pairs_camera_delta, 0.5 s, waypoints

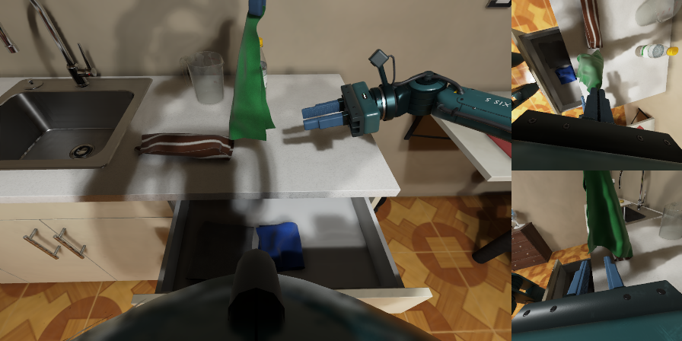R 109 -107 499, -95 16 25, 5 -75 66, 28. L 2 -258 376, -1 53 85, 43 -76 48, 2. Base. Head 0 48. Camera 1403, 0 -67 -74

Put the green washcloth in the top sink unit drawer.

R: position x=-34 y=+8 z=-11 rotation rx=-0.5 ry=+11.2 rz=+9.0 grip=-3 | L: position x=+0 y=+0 z=+0 rotation rx=+0.0 ry=+0.0 rz=+0.1 grip=+1 | head pan=+0.0 tilt=-0.1
